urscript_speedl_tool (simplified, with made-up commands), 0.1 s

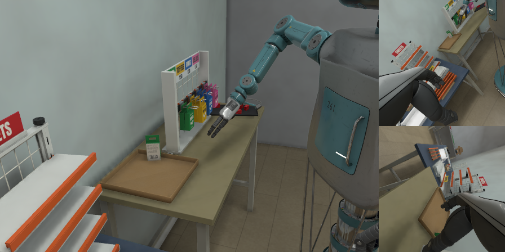R 98 550 1203, -47 86 22, -49 -5 -87, 96, tips 15 -9 124, 23 102 126, 6 105 125. L 321 430 378, 0 100 0, 81 0 -59, 70, tips 15 -4 125, 24 -89 126, 7 -90 126. Base. Camera 703, -1 40 91, 100 4 0

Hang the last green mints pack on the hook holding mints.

right: speedl(in_tool([-0.104, 0.102, 0.058, 0.04, -0.03, 0.60]), a=5)
right: rq_move(53)
right: set_thumb([0.000, 0.000, 0.000])
right: set_index([0.000, -0.020, 0.002])
right: set_middle([0.000, -0.036, 0.000])
left: speedl(in_tool([0.000, 0.000, 0.000, 0.00, 0.00, 0.00]), a=5)
left: rq_move(69)
left: set_thumb([0.000, 0.000, 0.000])
left: set_index([0.000, 0.000, 0.000])
left: set_middle([0.000, 0.000, 0.000])
set_base([0.000, 0.000, 0.00])
